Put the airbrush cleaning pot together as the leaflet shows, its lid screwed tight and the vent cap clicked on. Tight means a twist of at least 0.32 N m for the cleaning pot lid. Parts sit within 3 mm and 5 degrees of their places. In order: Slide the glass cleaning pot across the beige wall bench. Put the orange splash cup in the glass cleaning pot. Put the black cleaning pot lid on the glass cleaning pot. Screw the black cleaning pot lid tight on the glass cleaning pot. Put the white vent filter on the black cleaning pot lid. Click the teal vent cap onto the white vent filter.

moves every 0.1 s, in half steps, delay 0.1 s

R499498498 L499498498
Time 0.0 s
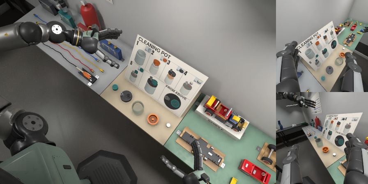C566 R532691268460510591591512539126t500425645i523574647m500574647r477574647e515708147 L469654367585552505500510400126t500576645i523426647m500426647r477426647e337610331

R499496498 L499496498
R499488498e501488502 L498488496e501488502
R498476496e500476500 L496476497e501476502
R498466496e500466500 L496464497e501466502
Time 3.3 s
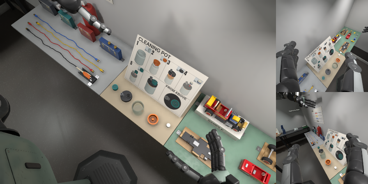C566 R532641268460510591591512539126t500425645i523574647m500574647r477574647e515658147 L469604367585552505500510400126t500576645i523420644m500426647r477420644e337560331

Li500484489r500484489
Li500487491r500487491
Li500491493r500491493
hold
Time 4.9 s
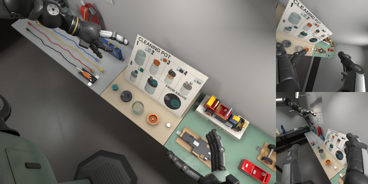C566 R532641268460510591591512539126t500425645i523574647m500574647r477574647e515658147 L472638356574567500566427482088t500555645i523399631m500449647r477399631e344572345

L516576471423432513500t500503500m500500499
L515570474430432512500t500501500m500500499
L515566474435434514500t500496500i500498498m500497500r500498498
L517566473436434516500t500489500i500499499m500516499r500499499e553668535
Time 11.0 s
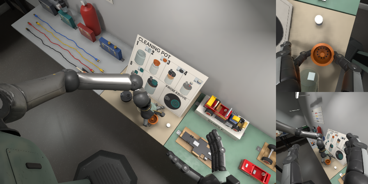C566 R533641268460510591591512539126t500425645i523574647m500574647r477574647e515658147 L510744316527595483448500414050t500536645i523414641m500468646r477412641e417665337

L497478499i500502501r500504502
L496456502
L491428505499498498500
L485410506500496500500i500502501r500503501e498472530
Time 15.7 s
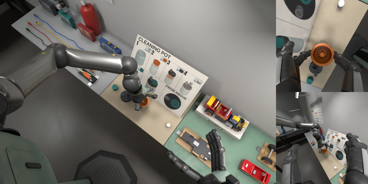C566 R532641268460510591591512539126t500425645i523574647m500574647r477574647e515658147 L497725335522598500464508407050t500536645i523419644m500468646r477423645e412646355

L491504500491500478500
L491504500493500479500
L494502501495500487500
hold
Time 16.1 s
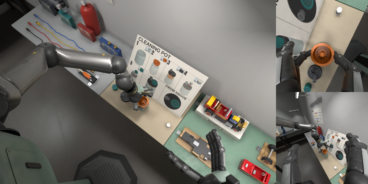C566 R532641268460510591591512539126t500425645i523574647m500574647r477574647e515658147 L497725335535593495465508407050t500536645i523419644m500468646r477423645e400646356

hold
hold
Lt500494499m500510498
Lt500498500m500504500
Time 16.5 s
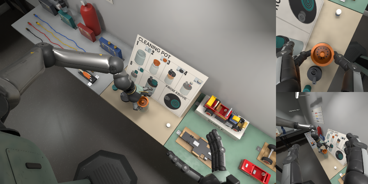C566 R533641268460510591591512539126t500425645i523574647m500574647r477574647e515658147 L497725335537593494465507406050t500536645i523419644m500468646r477423645e398646357

Lt500501500m500499500
L497502499
Lt500501500
Lt500501500m500499500
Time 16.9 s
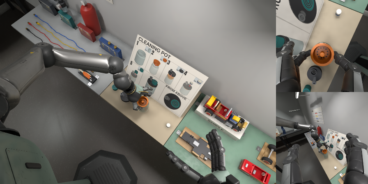C566 R532641268460510591591512539126t500425645i523574647m500574647r477574647e515658147 L497725335537593494465507406053t500537645i523419644m500467647r477423645e398646357

L497502499t500503500m500497500
L497504499t500508500i500493496m500492500r500492496
L500504500t500512500i500487492m500489500r500485492
L500498500t500516500i500483489m500489500r500483491
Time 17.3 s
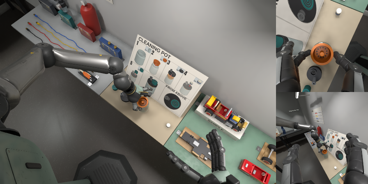C566 R532641268460510591591512539126t500425645i523574647m500574647r477574647e515658147 L496726335537593494465507406059t500540645i523418644m500463647r477422645e398646356

L493482499t500508500i500486490r500485490
L487462500t500502500i500490492r500489492
L480444506r500492493
L475434513r500494495
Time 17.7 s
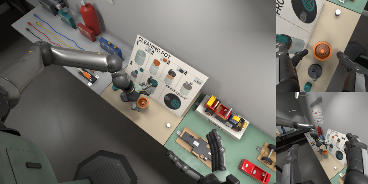C566 R532641268460510591591512539126t500425645i523574647m500574647r477574647e515658147 L495721335537593494465508406080t500551645i523402633m500453647r477402633e397645357

L472436519i500496496
L472442519t500499500r500496496
L476454515r500498498e483466516
L485470510e490474512
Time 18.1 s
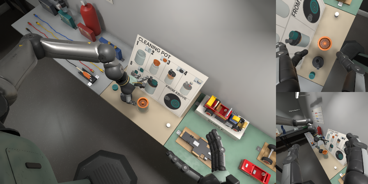C566 R532641268460510591591512539126t500425645i523574647m500574647r477574647e515658147 L489708339538592494465508406079t500550645i523401633m500453647r477398630e391638361

L492484506500500500500r500498498e496490505
hold
Lr500497497
L499498498
Li500498498
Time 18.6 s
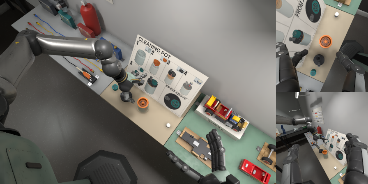C566 R532641268460510591591512539126t500425645i523574647m500574647r477574647e515658147 L488706341537593494465508407079t500550645i523402633m500453647r477399631e389635362

Lt500504502i500501501m500496501r500501501
Lt500512503i500509507m500487502r500509507
Lt500521501i500518510m500483501r500519512
Lt500519500i500518510m500483500r500519512
Lt500517498i500513507m500484498r500519510
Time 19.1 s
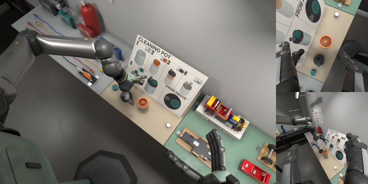C566 R532641268460510591591512539126t500425645i523574647m500574647r477574647e515658147 L488706341537593494465508407106t500563647i523414642m500439649r477411640e390635362

Lt500510498i500508503
Lr500507503
Lt500502499i500504501
R496500500t500501500i500499500m500499500r500499500 L497498499502504499500t500499500i500503501m500501500r500503500
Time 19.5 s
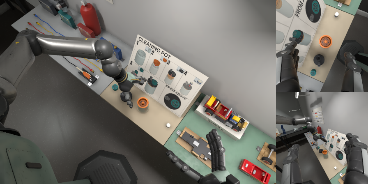C566 R532641268460510591591512539126t500425645i523574647m500574647r477574647e515658147 L488706341537593494465508407126t500575645i523425646m500426647r477425647e390635362

R490512512t500505500i500495500m500495500r500495500 L494502501507518501500t500495500i500506500m500505500r500506500
R484528525500502500500t500508500i500492500m500492500r500492500 L487506505514536501500t500492500i500509500m500509500r500508500
R475544543501504497500t500510500i500490500m500490500r500490500 L483510511524560503500t500490500i500510500m500510500r500510500
R469558557501506497500t500510500i500489500m500489500r500489500 L476514515530580505500t500490500i500510500m500511500r500510500
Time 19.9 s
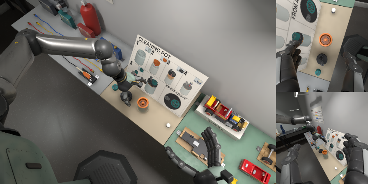C566 R530645272461510591592511538119t500431645i523567647m500567647r477567647e514660148 L486707342536593494448515416118t500569646i523433647m500433647r477433647e389634362

R466568563499508498500t500508500i500489500m500489500r500489500 L474518516532590505500t500492500i500511500m500511500r500511500
R462572565500508500500t500507499i500489499m500489499r500489499 L473518517532596505500t500493499i500511499m500510499r500510499
R462574565501508497500t500506499i500496499m500496499r500496499 L473516517531600506500t500494499i500504499m500503499r500504499
R463574563501508497500t500506500i500496500m500496500r500496500 L474518516529598507500t500494499i500504500m500504500r500504500
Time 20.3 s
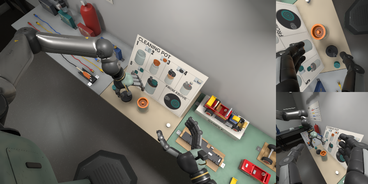C566 R523660287465510593594510534096t500440645i523554647m500554647r477554647e509668156 L481711345528596495407526473096t500560646i523446646m500446647r477446647e389632363

R462578556499508498500t500504500i500499500m500499500r500499500 L476520515526598507500t500503500
R462580552499510498500t500505501i500493500m500493500r500493500 L479522511524600507500t500499501i500505501m500505501r500505501
R461584546501512497500t500499500i500498500m500498500r500498500 L481524510523600508500t500501500i500501500m500501500r500501500e520494503
R461586541500514496500t500501499 L484526508520600508500t500495500e524494503
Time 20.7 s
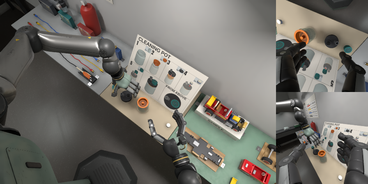C566 R515677299471510595596509528088t500445646i523550646m500550646r477550646e501676164 L476716349520598496414519547092t500559646i523449647m500449647r477449647e391631364

R460592535500516496500t500503499i500499500m500499500r500499500 L486528507520602508500i500501500m500500499r500501500
R461592530500518496500i500501500m500501500r500501500 L489530506518602509500t500493500i500502500m500503500r500503500
R462594522500518496500 L491532505514602509500t500498500i500499500m500499500r500499500
R464596517500520496500t500501500 L490534503512602510500
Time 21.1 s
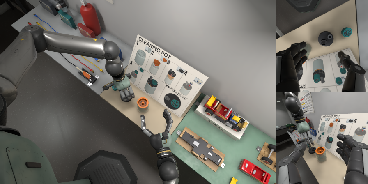C566 R507697307483510598598506516085t500447645i523550646m500550646r477550646e488683168 L473723351511599497470506595086t500554645i523450647m500450647r477450647e395631364

R464598513500520496500 L492536502512600510500m500498500r500498500
R464598510500520496500 L496534500509596509500
R464596510500520496500 L497532499505584509500
R464592510500520496500 L499528498504570507500
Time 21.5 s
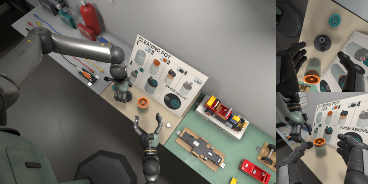C566 R500719311498511599600503502086t500447645i523550647m500550647r477551647e474687171 L472731352503600499541500591088t500554645i523448647m500448647r477448647e401633363

R471582513501516497500 L499520498503554505500
R482566517501514497500 L499514498502538504500
R491546518499510498500 L499506498501520502500
R497528515
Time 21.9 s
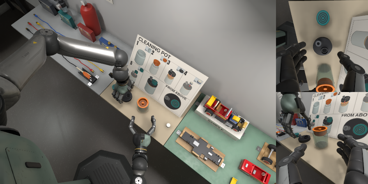C566 R495735315509510599600500491086t500447645i523550647m500551647r477551647e464689179 L472735352500600500571500570088t500554645i523448647m500448647r477448647e406634362

R499512507500502500500
R500502500
hold
hold
hold
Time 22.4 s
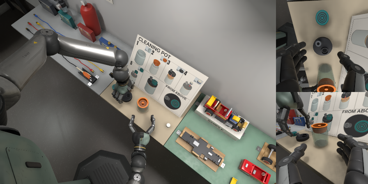C566 R495738317511510599599500489086t500447645i523551647m500551647r477551647e464689183 L472735352499600500572500570088t500554645i523448647m500448647r477448647e406634362

hold
hold
L500498496
R500498496 L502498495
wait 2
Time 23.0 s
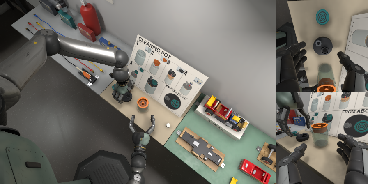C566 R495738316511510599599500489086t500447645i523551647m500551647r477551647e464689183 L472735352499600500572500570088t500554645i523448647m500448647r477448647e406634362

hold
R497498511 L499512498
R496498527 L498526496
R497500542 L498536496e511510494
R499502553 L502536499t500497500i500502500m500501500r500501500
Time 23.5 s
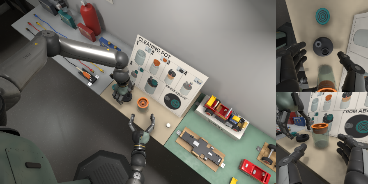C566 R495738319511510599599500489086t500447645i523551647m500551647r477551647e464689186 L472738352499600500572501570088t500554645i523448647m500448647r477448647e407635361

R500502552 L500532500t500494500i500505500m500505500r500505500
R504502546t500502500i500498500m500498500r500498500 L498524496t500491500i500509500m500508500r500508500
R503502532t500506500i500495500m500495500r500495500 L498512496t500489500i500511500m500511500r500511500
R501500522t500509500i500491500m500491500r500491500 Li500512500m500512500r500511500
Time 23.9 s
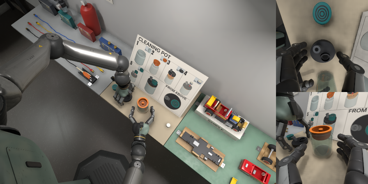C566 R495739331511510599599500489086t500447645i523550647m500550647r477550647e466688198 L472746352499600500572501570080t500550645i523452647m500452647r477452647e408638360

R499500512t500511500i500489500m500489500r500489500 L498498496i500511500m500512500r500512500
R501498502t500509500i500488500m500488500r500488500 Lt500506499i500505500m500499500r500505500
Rt500507500i500494500m500494500r500494500 Li500505500m500499500r500505500
Rt500494500i500499500m500499500r500499500 Lt500498500i500502500m500502500r500501500
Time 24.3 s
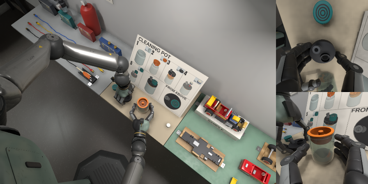C566 R496739334511510599599500489066t500457645i523540647m500540647r477540647e467687202 L472746352500600500572500570068t500546645i523464647m500460647r477463647e408638360

Rt500505500i500497500m500497500r500497500 Lt500484499i500508499m500509499r500508499
Rt500517498i500491499m500491499r500491499 Lt500472496i500512498m500515498r500513498
Rt500526496i500486498m500486498r500486498 Lt500471494i500514497m500516497r500514497
Ri500486498m500486498r500486498 Lt500471494i500518496m500519497r500513497
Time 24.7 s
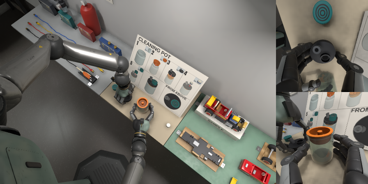C566 R496739334511510599599500489064t500457645i523538647m500538647r477538647e467687202 L472746352499600500572500570066t500544645i523466647m500460647r477467646e408638360

Rt500527494i500482497m500482497r500482497 Lm500520497
Ri500482497m500482497r500482497
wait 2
R499500498 L500478496502498499500
R499502498 L502454495502492499500
L510430493500468500500
